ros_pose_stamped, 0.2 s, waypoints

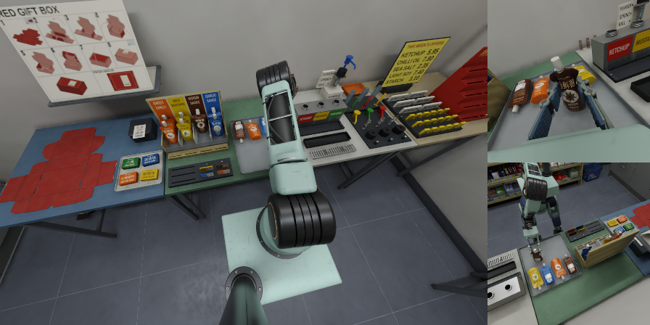R 475 -169 89, 94 -14 -31, -15 -99 0, 36. Base. Camera -15 121 757, 49 -10 -87, -20 -98 0
pose: {position: {x: 0.4755, y: -0.1695, z: 0.0888}, orientation: {x: 0.806, y: -0.062, z: 0.588, w: 0.042}}
gripper: {position: 0.0364}
base: {forward: 0.0000, left: 0.0000, turn_left: 0.000}

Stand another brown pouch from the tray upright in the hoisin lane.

pose: {position: {x: 0.4756, y: -0.1690, z: 0.0908}, orientation: {x: 0.806, y: -0.061, z: 0.587, w: 0.042}}
gripper: {position: 0.0357}
base: {forward: 0.0000, left: 0.0001, turn_left: 0.000}
